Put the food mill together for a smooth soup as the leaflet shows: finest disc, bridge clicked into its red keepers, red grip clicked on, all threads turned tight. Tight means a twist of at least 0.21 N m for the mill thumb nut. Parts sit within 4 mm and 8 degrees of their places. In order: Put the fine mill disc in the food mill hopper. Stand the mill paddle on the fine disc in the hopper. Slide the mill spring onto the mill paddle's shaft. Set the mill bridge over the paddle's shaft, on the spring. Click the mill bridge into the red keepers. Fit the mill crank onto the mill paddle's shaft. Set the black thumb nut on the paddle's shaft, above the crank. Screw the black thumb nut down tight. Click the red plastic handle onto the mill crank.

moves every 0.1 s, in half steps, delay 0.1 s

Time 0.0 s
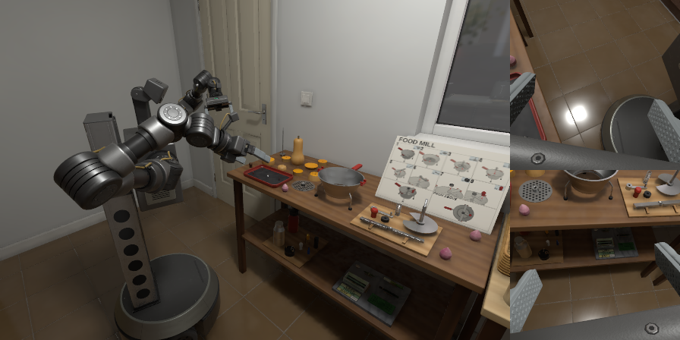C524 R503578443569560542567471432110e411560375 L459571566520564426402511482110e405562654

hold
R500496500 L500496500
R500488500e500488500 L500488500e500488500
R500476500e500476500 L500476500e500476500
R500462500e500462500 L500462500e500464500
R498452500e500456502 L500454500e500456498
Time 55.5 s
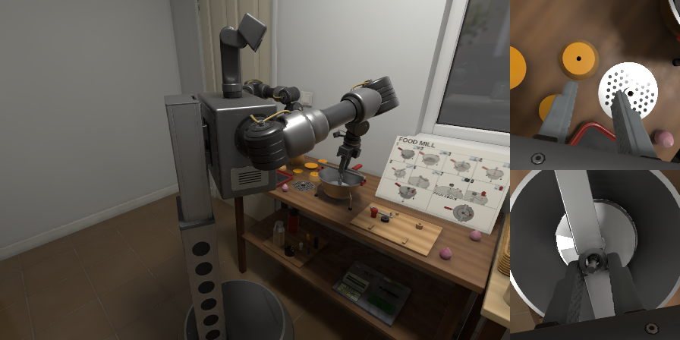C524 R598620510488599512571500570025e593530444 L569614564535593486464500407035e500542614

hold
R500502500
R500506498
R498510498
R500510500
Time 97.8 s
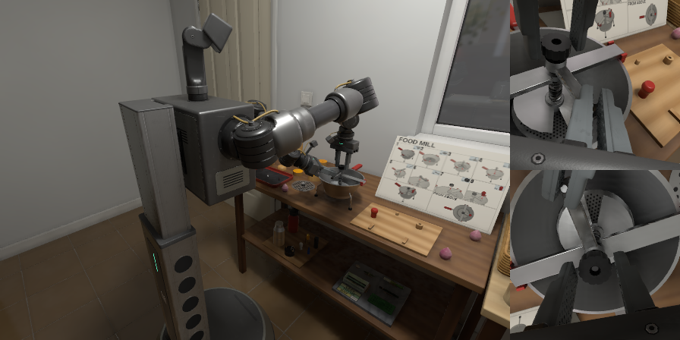C524 R597615511500600500432500573037e583530453 L587617499591542504504500400007e502562557

R500498502498380500500
R500498502500382500500e486468505
R500500500500382500500e492480501
R502500498500380500500e498492498
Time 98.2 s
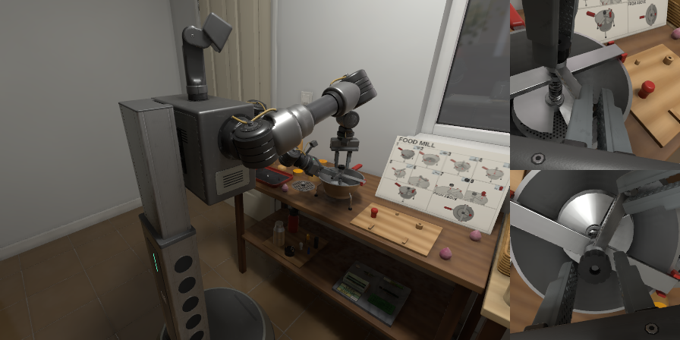C524 R597615511500600500400500500037e580525455 L587617499591542504504500400007e502562557

R500500500500380500500
R500500502500382500500e502500496
R498500502500380498500e504506498
R500502500500380500500
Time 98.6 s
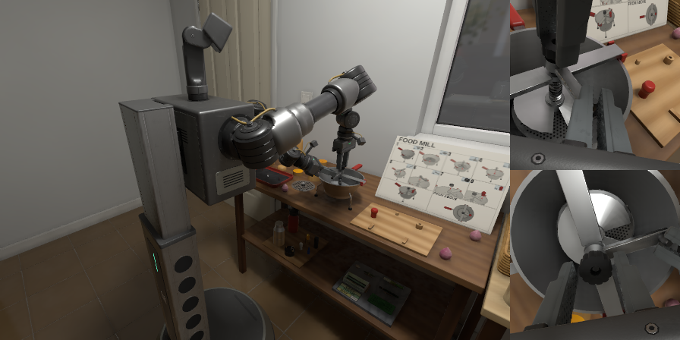C524 R597615511500600500432500426037e580523455 L587617499591542504504500400007e502562557

R502500500500380500500e500496498
R502500500500380500500e500498498
R500500500500380500500e500500498
R500500500500380500500e500500498
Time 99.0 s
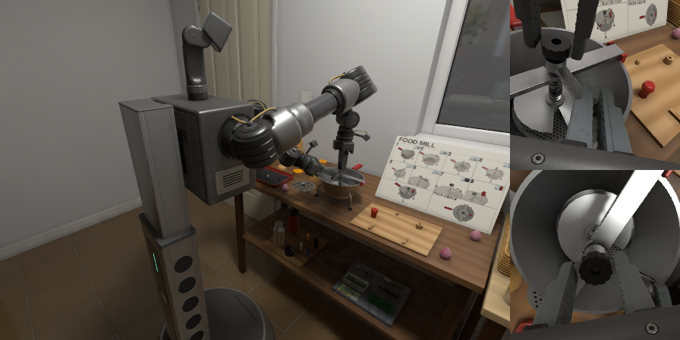C524 R597615511500600500508500400037e580524455 L587617499591542504504500400007e502561557

R500500500500380500500e502502498
R500500500500380498500e502502500
R500500500500380500500e502502498
R500500500500382500500e500500500
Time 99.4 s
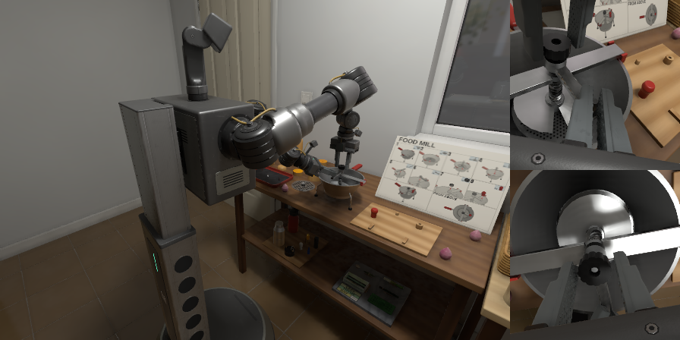C524 R597615511501600500585500447037e580524454 L587617499591542504504500400007e502562557

R500500500500380500500e500498500
R500500500500382500500e500498498
R500500500500380500500e500500500
R500500500500380500500e500502500
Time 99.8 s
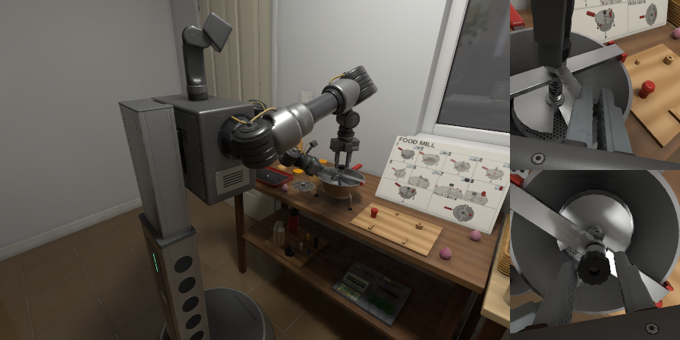C524 R597615511500600501599500517037e580523454 L587617499591542504504500400007e502561557

R500500500500380500500
R500500500500380500500
R500500500500380498500
R498500500500380498500
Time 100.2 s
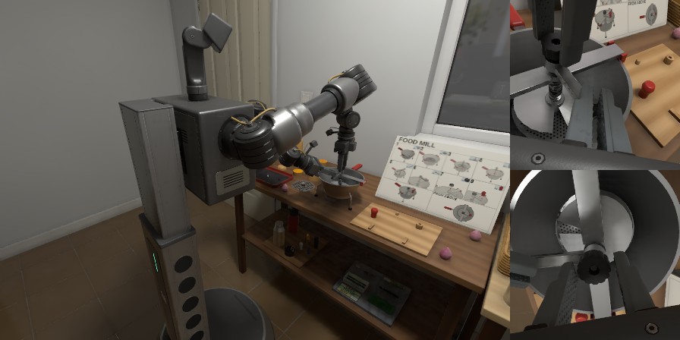C524 R597615511500600500545500589037e578521455 L587617499591542504504500400007e502562557

R500500500500406500500
R500500500500448500500
hold
hold
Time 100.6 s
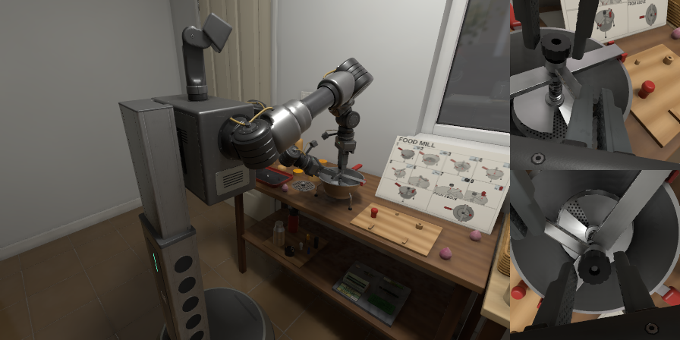C524 R597615511500600500494500600037e576518456 L587617499591542504504500400007e502562557

R500500500500502500480
hold
hold
hold
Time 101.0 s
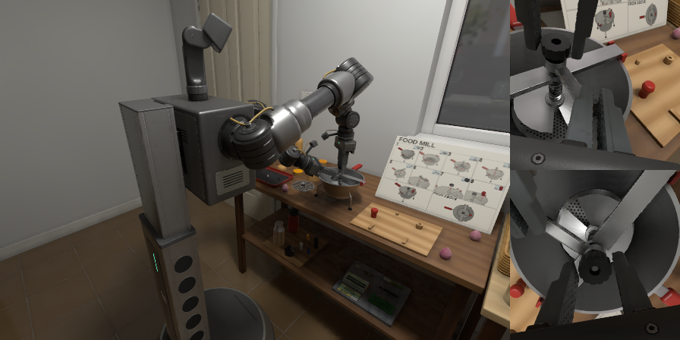C524 R597615511500600500494500600029e576518456 L587617499591542504504500400007e502562557

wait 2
R500502500
R500508500
R500512500500524500500
R500512500500568502500
R500512500500606502500
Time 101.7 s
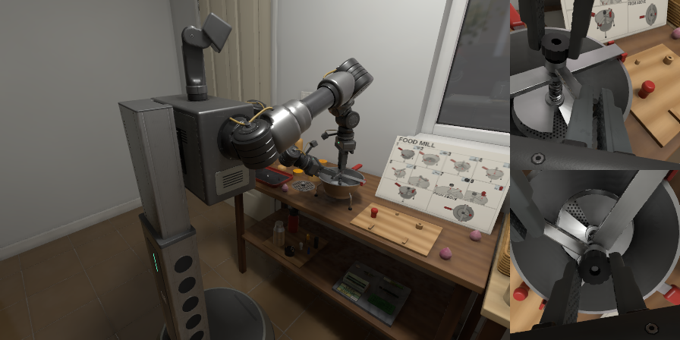C524 R597615511501600500504500600028e577518456 L587617499591542504504500400007e502562557

R502512500500622502500
R500512500500622502500
R500512500500624502500
R500512500500622500500
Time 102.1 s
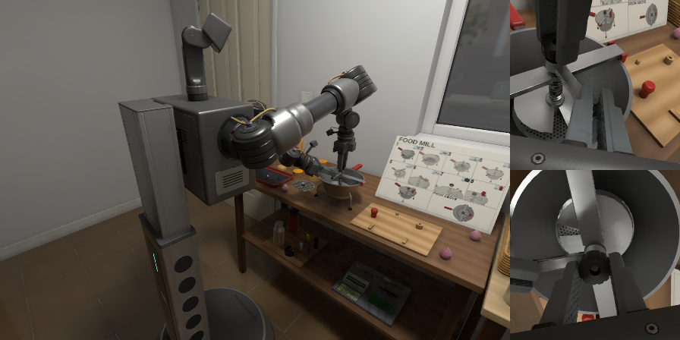C524 R597615511500600501582499557028e580525454 L587617499591542504504500400007e502562557

R500512500500622502500
R502512500500622502500
R502512500500622502500e508522497
R500512500500622502500e502510502
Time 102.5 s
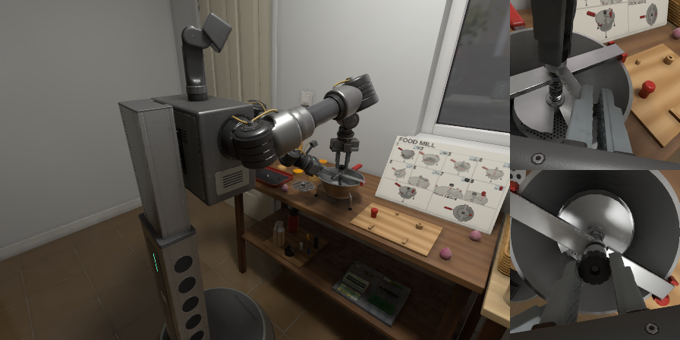C524 R597616511500600501597500478028e582529453 L587617499591542504504500400007e502562557

R500512502500622500500e500506502
R500512502500622500500e500508502
R502512502500622502500e500506502
R502512500500622502500e502508500
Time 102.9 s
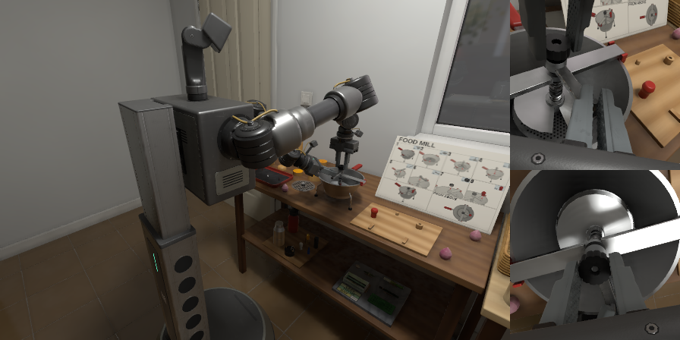C524 R597616511501600500549500413028e582529454 L587617499591542504504500400007e502562557

R502512500500622502500e500504502
R502512500500622500500e502508500
R502512500500622500500e500508504
R502512500500622500500e500506502
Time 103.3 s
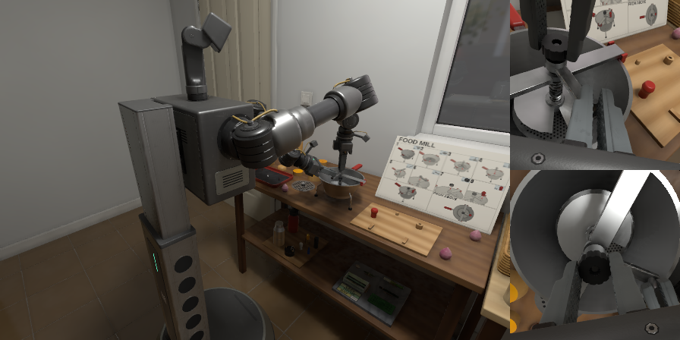C524 R597616511501600500468500405028e582530454 L587617499591542504504500400007e502561557

R502512500500622500500e500506502
R502512500500624500500e500506502
R502512500500622502500e500504502
R502512500500622500500e500506502
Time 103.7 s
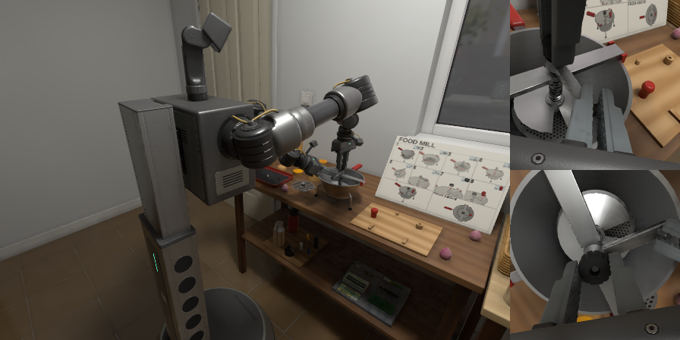C524 R597616511501600500408501461028e582529454 L587617499591542504504500400007e502562557

R500512500500624500500e502510502
R500512500500624500500e502508500
R502512500500622502500e502506498
R500512500500622502500e500506502
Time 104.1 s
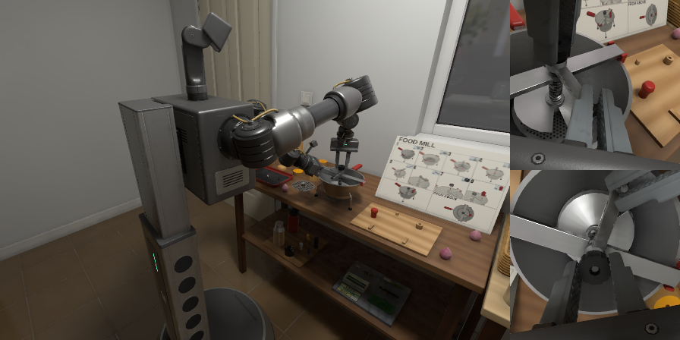C524 R597616511501600500406501533028e582530454 L587617499591542504504500400007e502561557

R500512500500622502500e504516500
R500512500500598500500
R500512500500552500500
R500508500500512502500
